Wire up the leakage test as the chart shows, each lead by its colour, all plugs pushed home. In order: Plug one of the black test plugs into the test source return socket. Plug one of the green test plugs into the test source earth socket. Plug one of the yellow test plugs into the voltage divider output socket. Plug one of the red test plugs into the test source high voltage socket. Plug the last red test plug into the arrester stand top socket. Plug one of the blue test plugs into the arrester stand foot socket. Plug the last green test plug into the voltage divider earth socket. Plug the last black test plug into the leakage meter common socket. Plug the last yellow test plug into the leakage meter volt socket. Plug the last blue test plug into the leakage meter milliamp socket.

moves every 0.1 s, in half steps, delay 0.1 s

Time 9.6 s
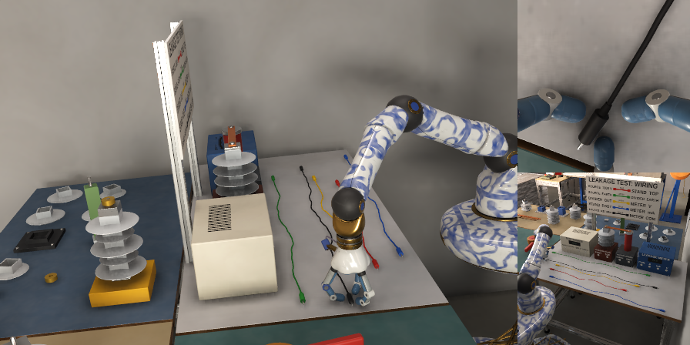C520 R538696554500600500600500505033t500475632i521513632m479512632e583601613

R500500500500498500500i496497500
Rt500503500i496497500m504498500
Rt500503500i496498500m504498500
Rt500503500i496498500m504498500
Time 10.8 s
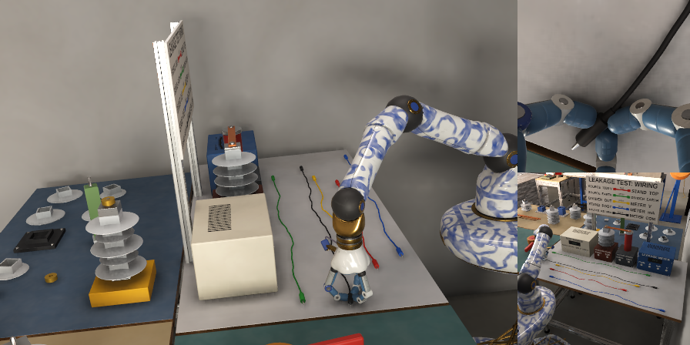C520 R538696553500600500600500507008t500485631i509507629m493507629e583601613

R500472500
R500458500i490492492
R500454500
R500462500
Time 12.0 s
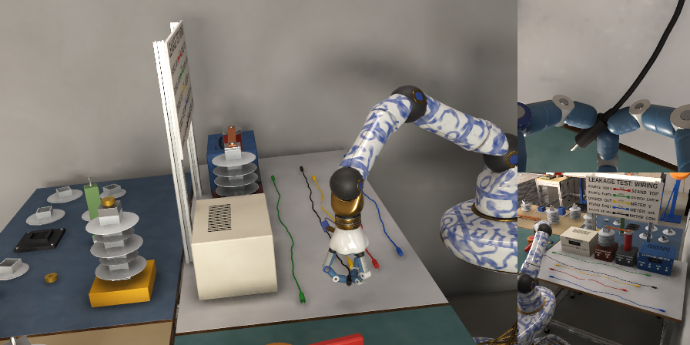C520 R538683555500600498600500501008t500485632i508507630m494507629e586594615

R484468561485554504500
R481480568484558506500t500513493i488491491m509491492
R477492573485560509500t500514491i487490489m511490490
R472500573486560511500t500516490i485488487m513489488
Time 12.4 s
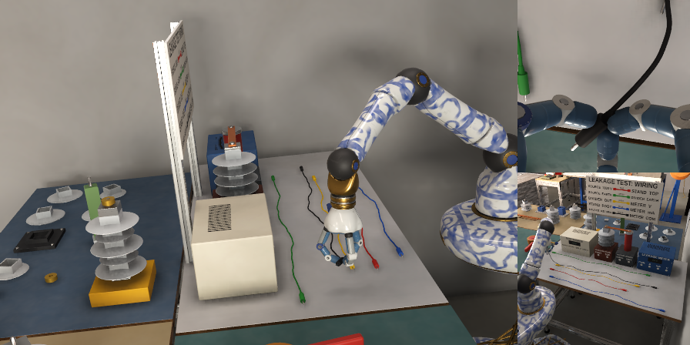C520 R535677566493599489593502464007t500485632i508507630m494507630e592585626

R467506571488560512500t500516489i484488485m514488486
R461512568490560513500
R456518564492560514500t500516489
R451522557494560515500
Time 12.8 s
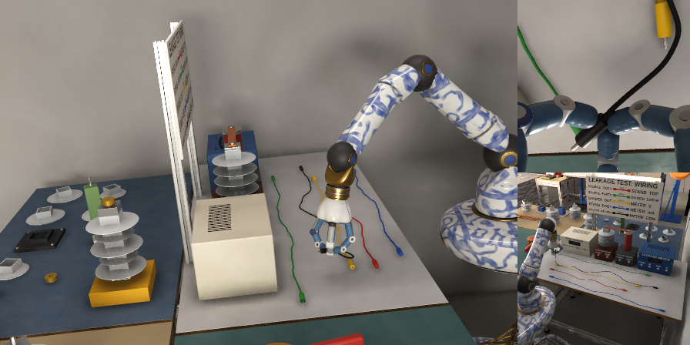C520 R527678581479597486569504427007t500486632i507508630m494508630e597579632

R444528547495556515500
R439532539497550516500
R441532529499538513500
R449528517500524509500
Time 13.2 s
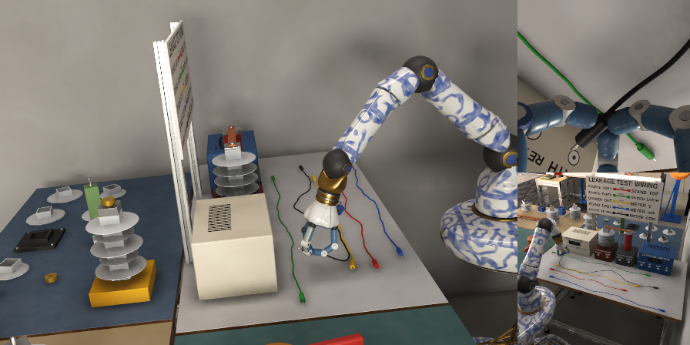C520 R515684591465594493534505406007t500486632i507508630m494508630e596580627

R462520507502512505500
R477512503
R489504500t500515490i485488487m512488488
Rt500512493i489490491m509490492
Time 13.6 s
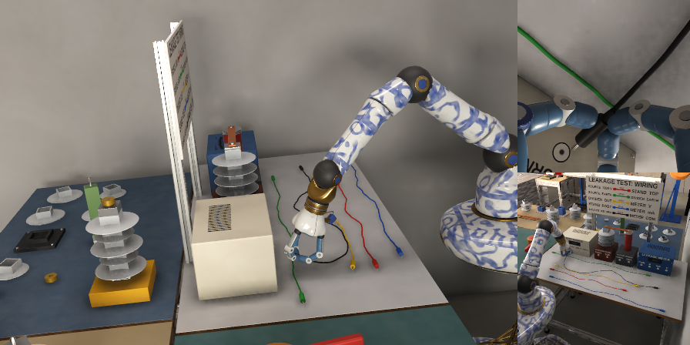C520 R507689594461592497522507403007t500486632i507508630m494508630e592585624

hold
hold
R494500499t500513492m509490491
R487500501
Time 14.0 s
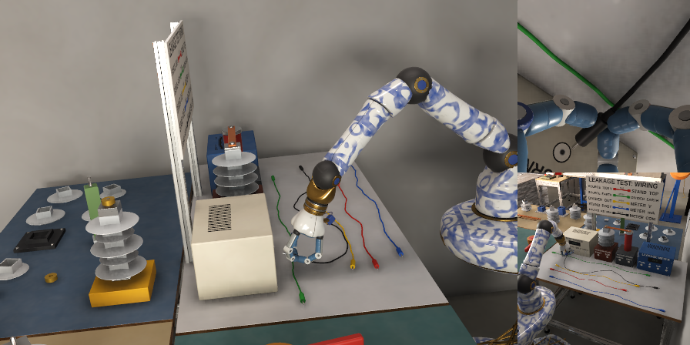C520 R506689594461592498522507403007t500485633i508507631m495507630e592585624

R478502499
R474502499
R477502498
R482502496
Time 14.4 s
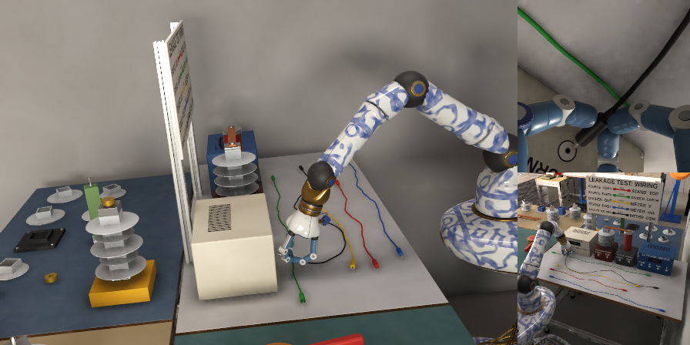C520 R502689594461592498522507403007t500485633i508507631m495507630e589588624

R488500497499500502500
R492502499
R496500500
hold
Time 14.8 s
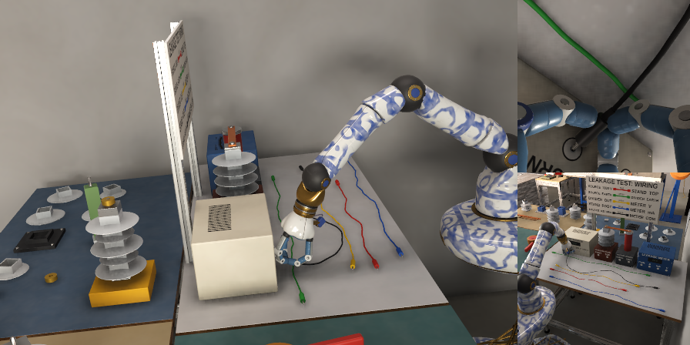C520 R500689593461592497522507403007t500485633i508507631m495508630e588590624

Rt500514491i487490489m510490490
Rt500515490i485489487m512489488
Rt500514491i487489488m510489489
Rt500515490i485488487m512489488
Rt500517489i484488485m513488486
Rt500517488i483487484m514487485
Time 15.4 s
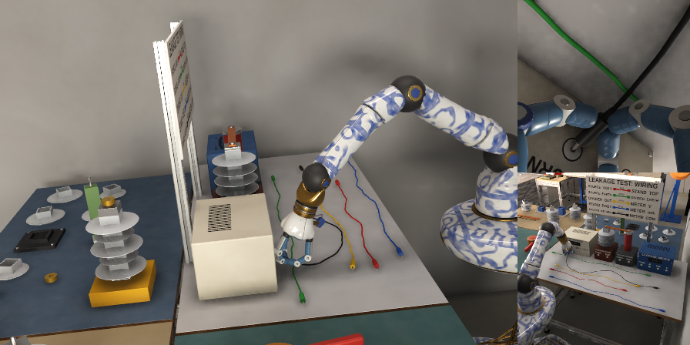C520 R500689593461592497522507403007t500486633i508508631m495508630e588590623

hold
R498496499
R500494500499500502500
R499490502499500506500
R499486502500502509500
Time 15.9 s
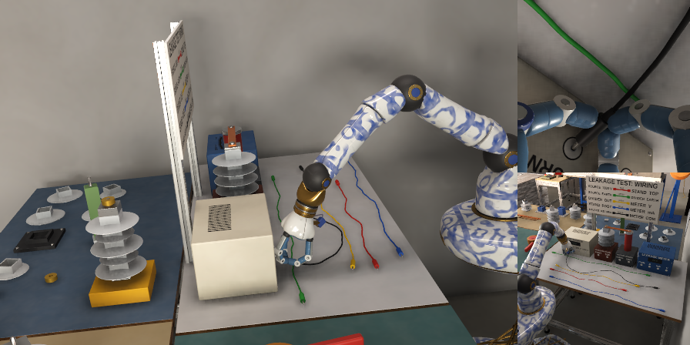C520 R500689593460592497522507403007t500486633i508508631m495508631e588590624

R498484499499502513500
R496482498498502519500
R496482498499504522500
R495482498500504524500
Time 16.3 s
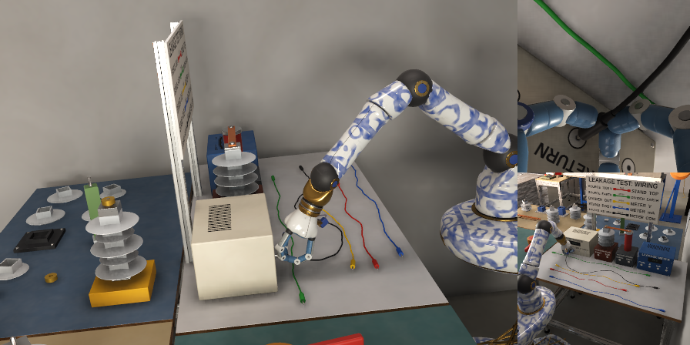C520 R500687593451587497520508402006t500486633i508507631m496508631e591586621

R494486499499502522500
R496486500499500517500
R498492499
R496498498500502500500t500518487i482488484m513486485
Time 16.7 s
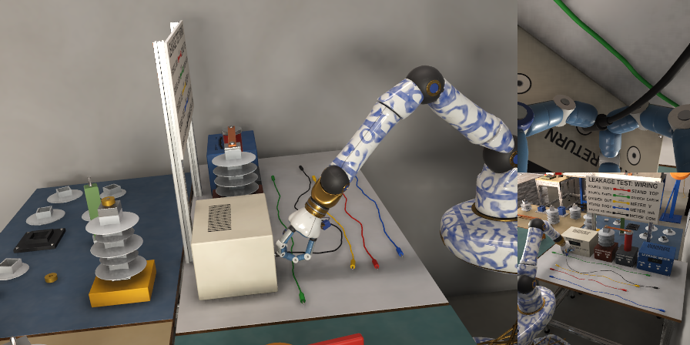C520 R499685593440580498517510402006t500485633i508507631m497508630e596583612

R495500498502502496500
R495500498500500496500
R496502498
R496500500
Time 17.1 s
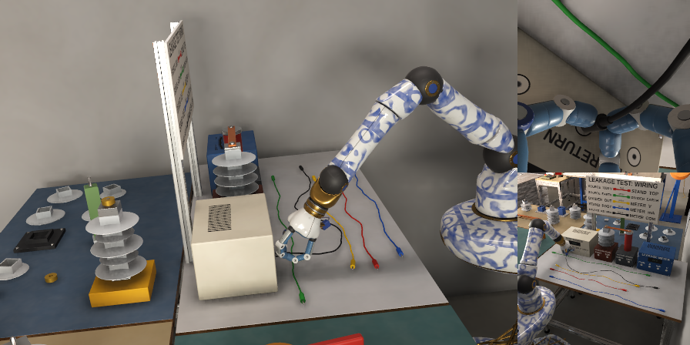C520 R499685593442582498517510402006t500485633i508507631m497508630e595584613

hold
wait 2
R494500499
R490500498
R486500498
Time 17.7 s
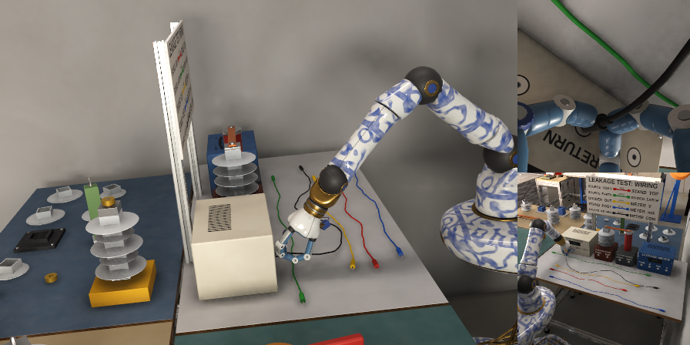C520 R499685593442582498517510402006t500485633i508507631m497508630e595584614

R482498496
R482498496
R485498495
R486498496
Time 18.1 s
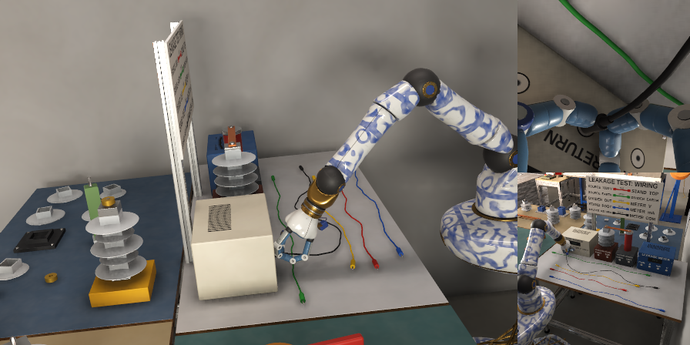C520 R497685593443582498517510402006t500485633i508506631m497508630e594585614

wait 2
R490498498
R493498497
R498498499
R503500499
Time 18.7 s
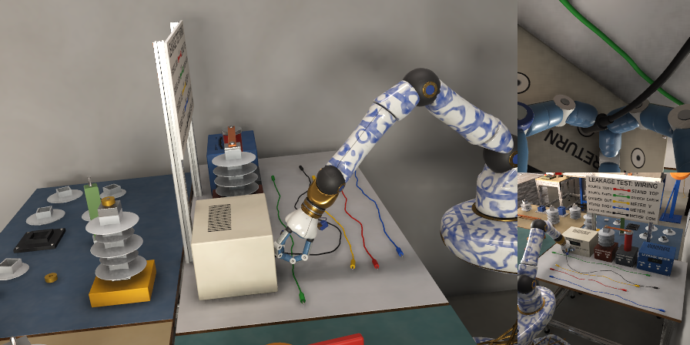C520 R497685593442582498517510402006t500485633i508506631m497508630e594585614

R504500500
R506500501
hold
hold
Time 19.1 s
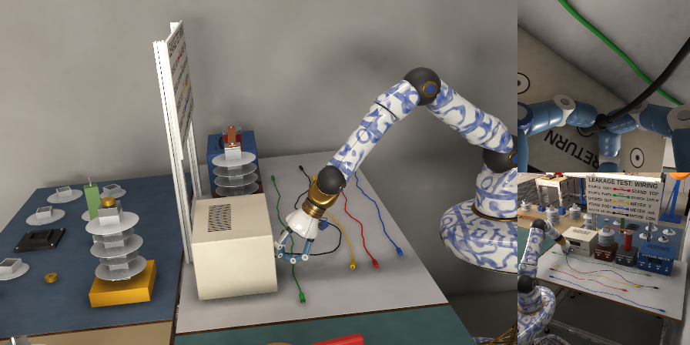C520 R497685593442581498517509402006t500485633i507506631m496508631e595584614

R504500502501500498500i483488484m514488484
R504500500t500513491i489492490m508492490
Rt500502497i501499498m496499498
Rt500493500i511504501m487504501
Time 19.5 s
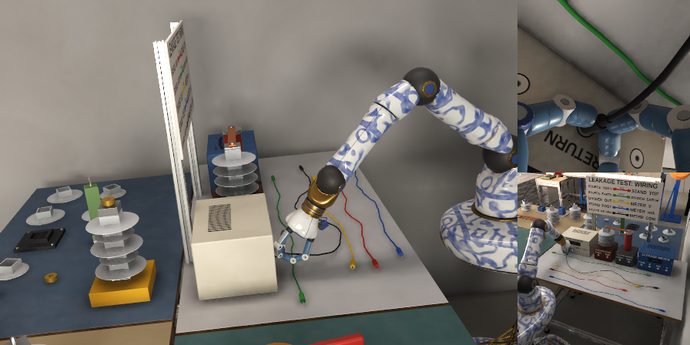C520 R497685593443582498517510402006t500485633i507506631m496508631e594584614

Rt500492500i512504502m486505502
Rt500493500i511504502m486503503
R500500500t500497499i505502501m493501501
Rt500500499m494500501
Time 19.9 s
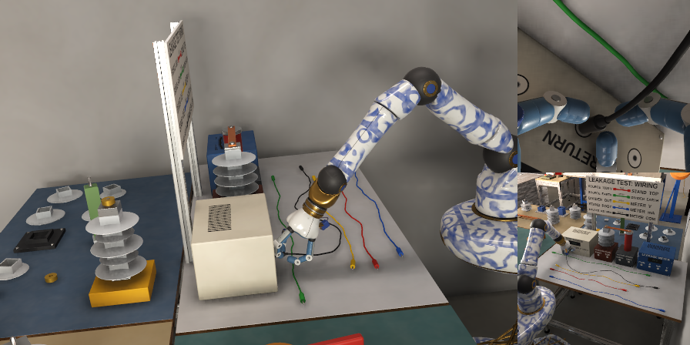C520 R498685593443582498517510402025t500478633i518510632m485512631e595584614

Rm494500502
Rt500501500
R496498498m493500503
hold
R498498499m492500503
R501498498m491500503
R503496497m491500503
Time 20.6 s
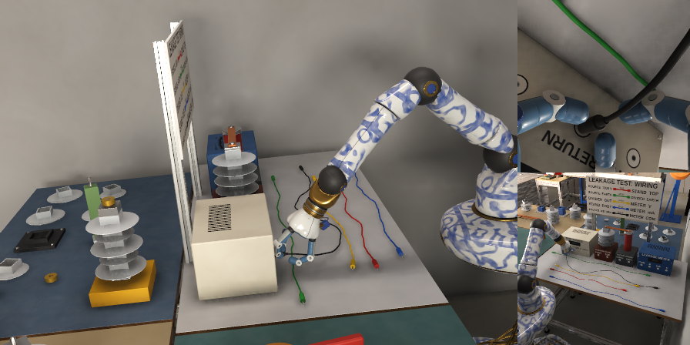C520 R498685593443582498518510402027t500478632i519511633m484511631e595584614

R508486497
R516476498m493501503
R528460501
R534450502m502500499
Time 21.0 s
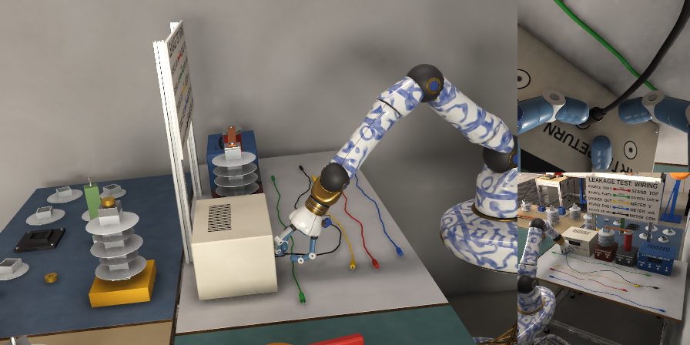C520 R500683592442582498517510402031t500478632i519511633m476511634e597582614

R532450501m505500498
R525460502m506500498
R514478502
hold
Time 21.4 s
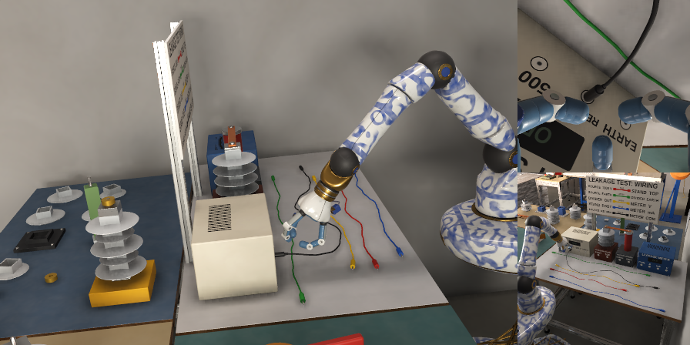C520 R507673593442582498517510402029t500478632i519511633m479511633e604574616

hold
hold
R501494492502492496500i499500500m501499499
R504488482501482492500
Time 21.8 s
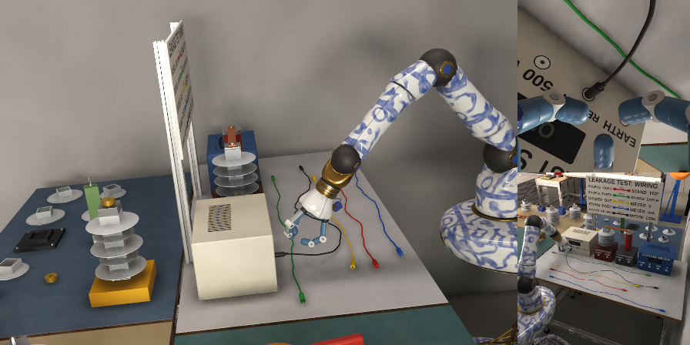C520 R507672593443582498517510402028t500478632i519511633m481511633e605574617

R507486468502466486500
R510490457503452479500
R512494448505440474500
R514498445508434473500
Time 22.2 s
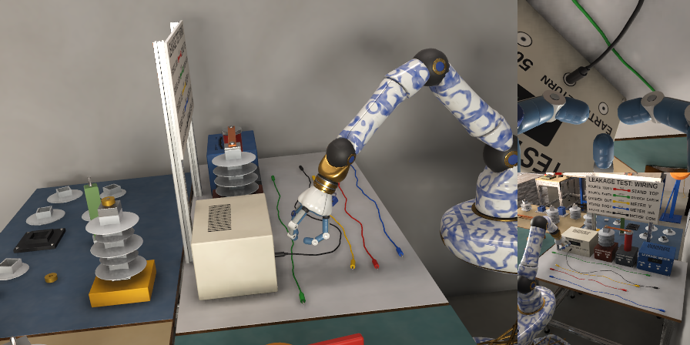C520 R509670586452587489539510409027t500478632i518511632m482510632e601575626

R514504443511432474500
R513510442515434476500
R513514442518434479500
R514516445521434483500
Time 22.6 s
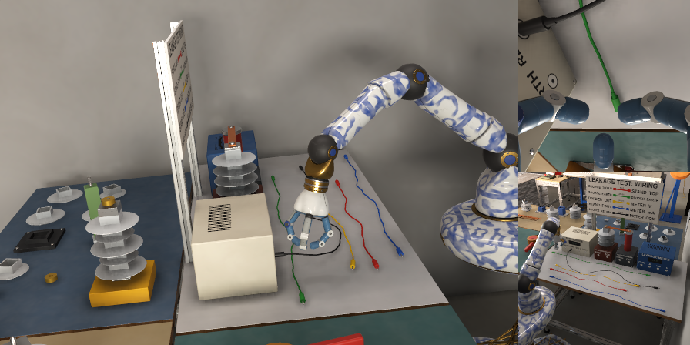C520 R513671574477595480578506438027t500478632i518511632m482510632e590586631

R513520447523434484500
R512524448524436486500
R509532454524442491500
R509534460519452496500
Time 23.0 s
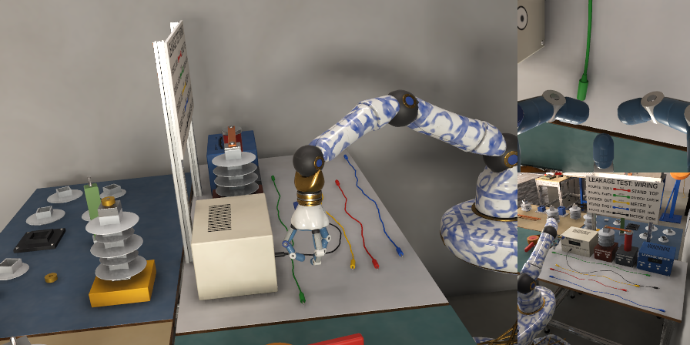C520 R516675563497599489598501481027t500478632i518511632m482510632e582601619

R506530472513470499500
R505522485508484501500
R503512493
hold
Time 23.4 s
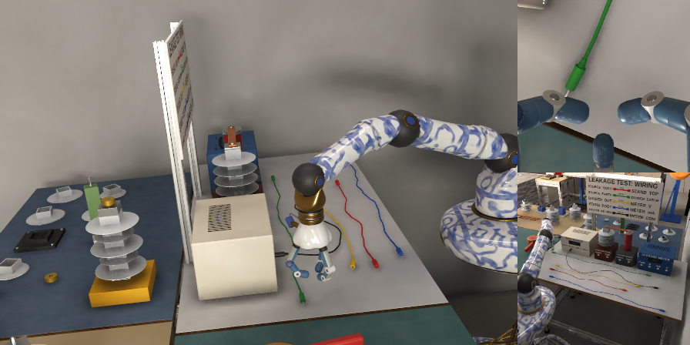C520 R518681558500600500600500506027t500478632i518511632m482510632e580609608

hold
hold
R493502501499500502500
R488506501499500506500
R481516503499500513500
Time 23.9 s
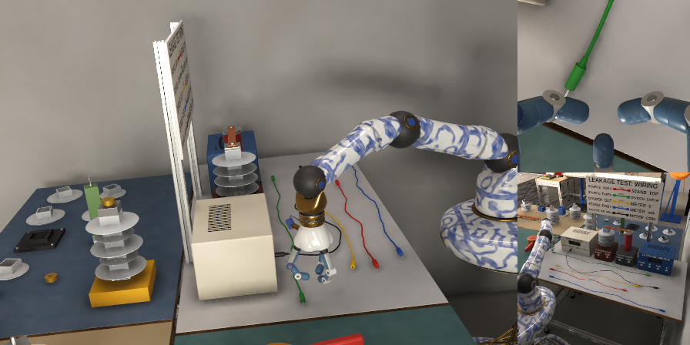C520 R517682557499600500600501507027t500478632i518511632m482510632e580610608

R476522505499500517500
R476526505498500514500
R481526504499500513500
R488522503
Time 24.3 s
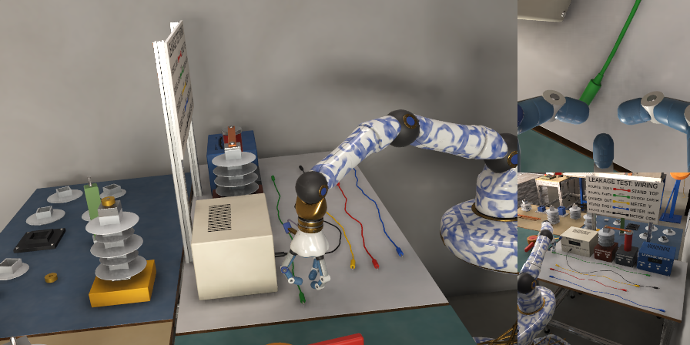C520 R512686558490599499599510507027t500478632i518511632m482510632e580609609

R493516501500500504500
R496512500
R497508501
hold
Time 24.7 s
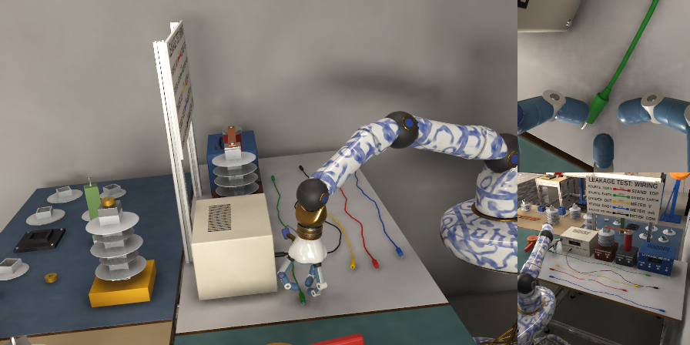C520 R510690558486599499599514507027t500478632i518511632m482510632e580610610

hold
hold
R500504500
R503510499
R501516498
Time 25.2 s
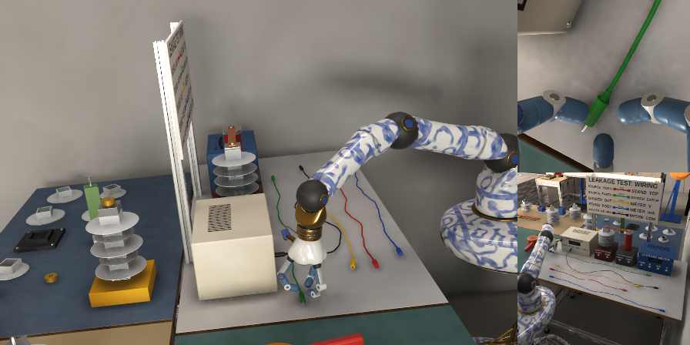C520 R510691558486599499599514507027t500478632i518511632m482510632e579611610

R500520500
R497520501
R497516501
R498510499
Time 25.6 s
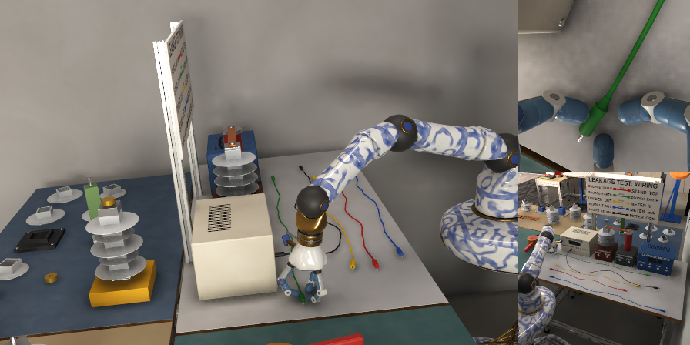C520 R510695558486599499599514507027t500478632i518511632m482510632e579613609

R498506499
Ri501500501m499501501
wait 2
R499502502t500505500i497498501m503498501
R498502504500498500500
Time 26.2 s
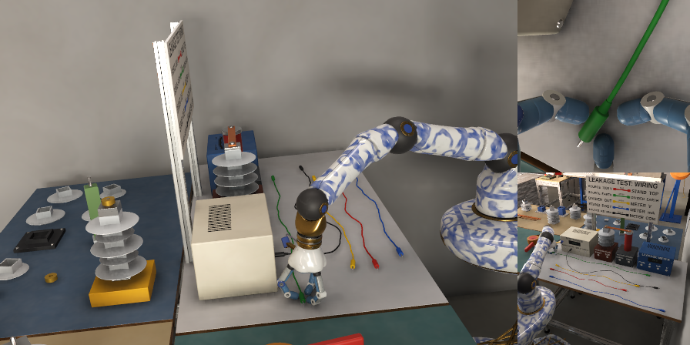C520 R510696558486599499599514507026t500478632i518511632m482510632e579614609

Rt500505500i496498501m504498501
R499502502t500504500i496498500m504498500
Rt500499500i496498500m504498500
Ri496498500m499501500
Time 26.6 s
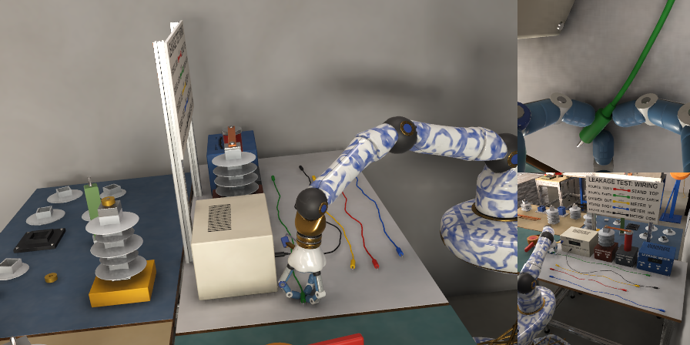C520 R510696558486599499599514507017t500483633i514508632m485508632e579613609

Rt500500499i500499500m500500501
Rt500508496i494496495m507496495
Rt500513492i488492489m514492489
Rt500516489i483489484m518489484
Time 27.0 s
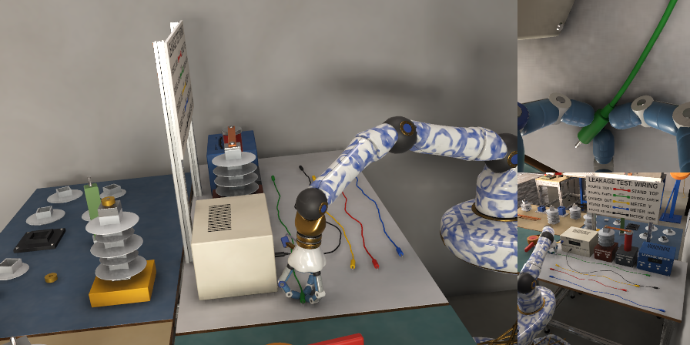C520 R510696558486599499599514507014t500483632i511507632m487507632e578613609

Rt500512493i488491490m512491490
R500496500t500510495i490492492m508492493
R500492500
R500484500499500497500m507491493
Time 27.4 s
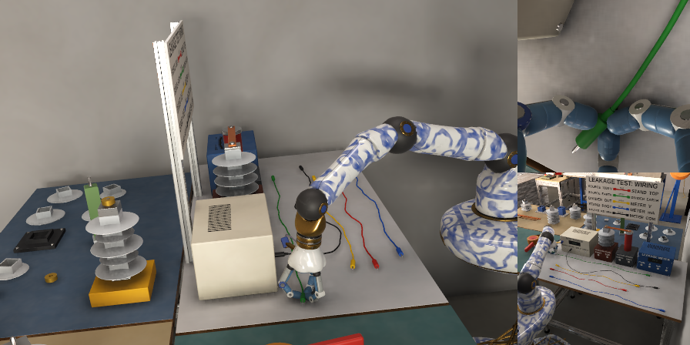C520 R510696559486599499599514507008t500485631i508507630m494508629e578613609

R500470500500500491500
R499456502502500486500
R500456500502500481500
R501464498501500483500t500513493i488490489m510490490
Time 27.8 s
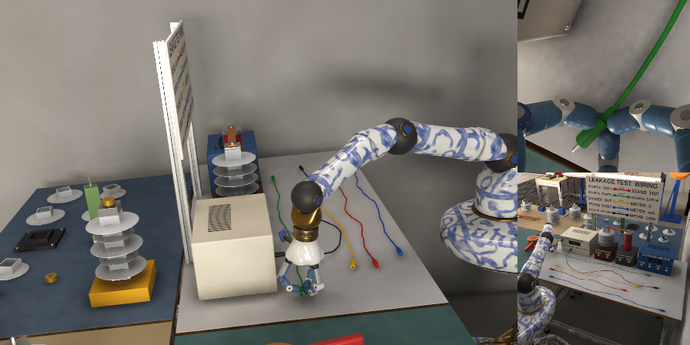C520 R510690559492600499599509507008t500485631i508507630m494508630e579615608

R502480501500500489500t500514492i486489487m511489488
Rt500515491i484488486m513488487
Rt500514492i486489487m511488488
R500500500t500511494i489491491m508490492
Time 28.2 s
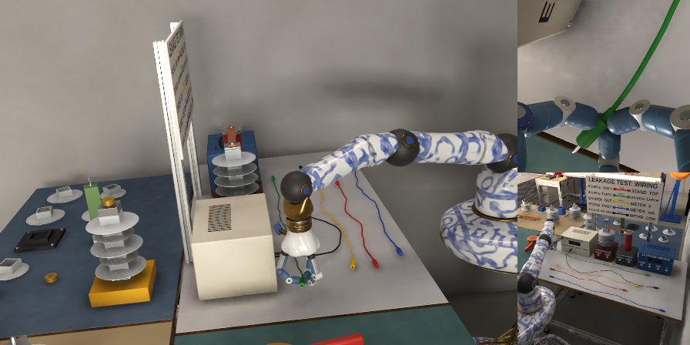C520 R510685559500600499600500508007t500486631i508508630m495509630e579620603

R500498500500502500500
R505494502498510499500i489490491
R510490507496520500500
R516486514490538502500
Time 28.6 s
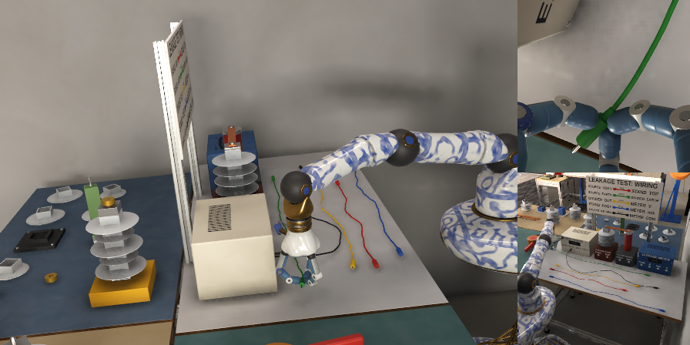C520 R510685559500600499600500505007t500486631i507508631m495509630e579619604

R522484520485552504500t500512493i488490489m509489490
R522488529482562505500t500514492i486489487m511488488
R520492535482566507500t500515491i485488485m512487486
R514498537483566510500t500516490i484487484m514487485e526432560
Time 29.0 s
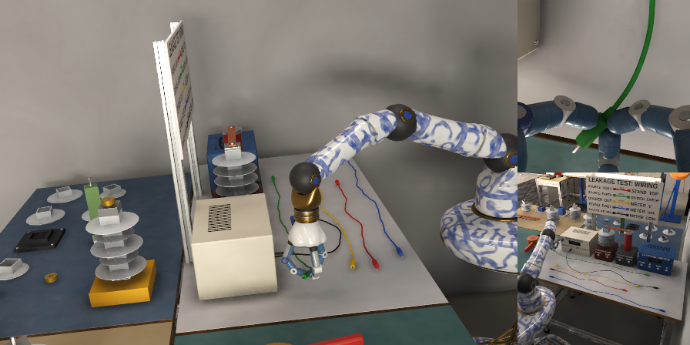C520 R514683562495599491596502471007t500486631i507508631m495509631e580605616

R509502539486566511500e531440544
R502508540487568514500i483487484
R496512538489568515500
R487514534491566516500
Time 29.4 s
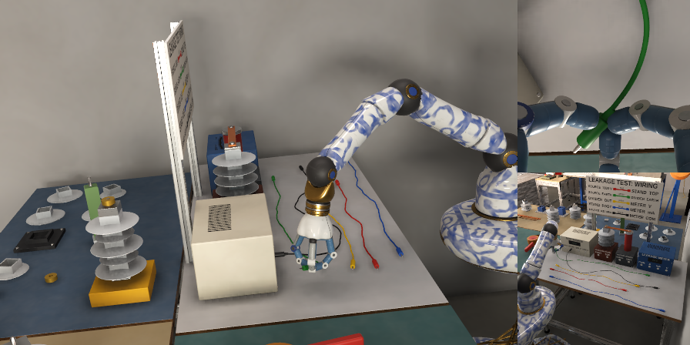C520 R515683570480597486570504429007t500487631i507508631m495509631e587591625

R478514530493564516500
R471516522495556515500
R469516515499544513500
R471512507500528509500
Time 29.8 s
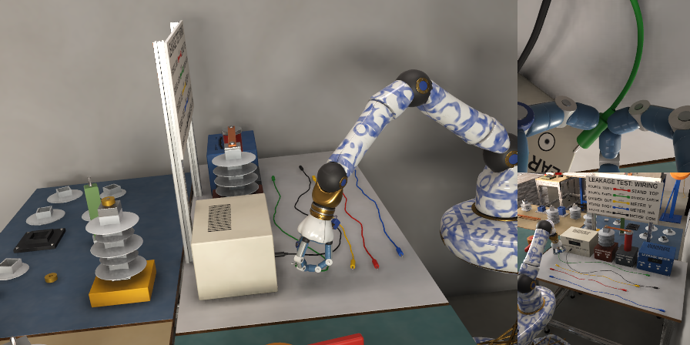C520 R511687577465593493532504405007t500487631i507508631m495509631e591587620

R479508504500514504500
R490504502t500514491i485488485m512487486
Rt500512494i488490490m509489491
R500500500
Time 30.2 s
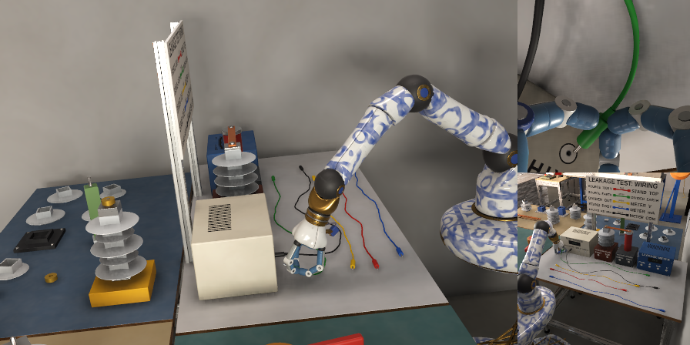C520 R506689578461592497518505402007t500487631i507508631m495509631e590589616

Rm509489490
R498500499i488489489
R495500498
R490502498
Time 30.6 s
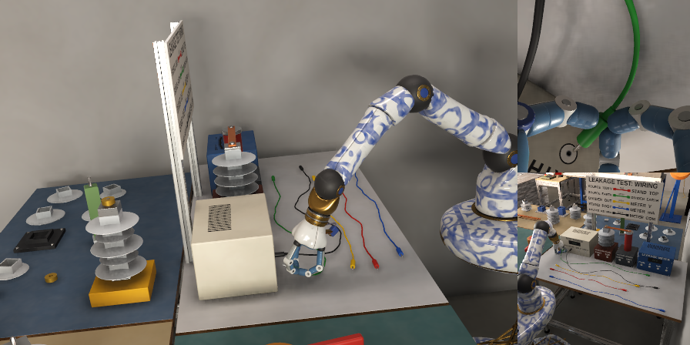C520 R506689578461592497518505402007t500487632i507508632m495509631e590589615

R484504497
R479502497499500502500
R480502496
R486502498
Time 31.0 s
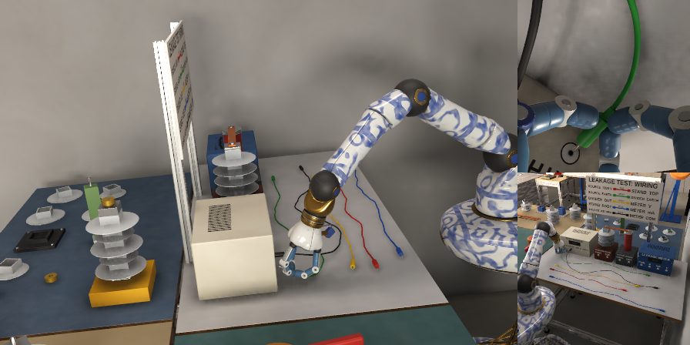C520 R503689577460592497519505402007t500487632i507508632m495509631e588591615

R490502498
R494500499
R496500498
Rt500513492i487489488m510488489
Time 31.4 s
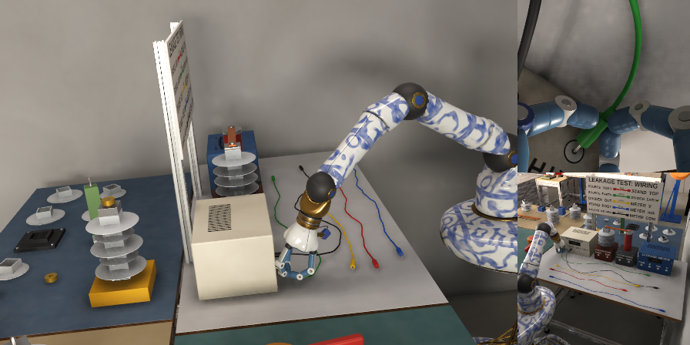C520 R501690577460592497518505402007t500487632i507508632m495509631e587593615

Rt500514491i485488486m512487487
Rt500516489i484487483m513486484
Ri483486483m514486484
hold
